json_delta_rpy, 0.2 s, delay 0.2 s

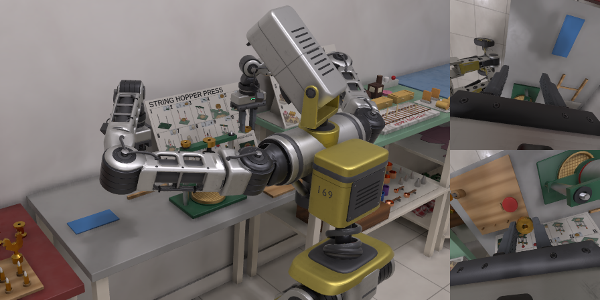R 440 -137 212, 0 0 -100, 13 99 0, 29. L 384 332 231, 0 0 -100, 100 -6 0, 59. Base. Camera -699 970 854, 68 -60 -42, -65 -76 3

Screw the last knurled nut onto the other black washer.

{"right": {"position": {"x": -1.5, "y": 20.0, "z": 16.1}, "rotation": {"roll": 0.0, "pitch": 0.1, "yaw": 16.3}, "grip": 0.00}}
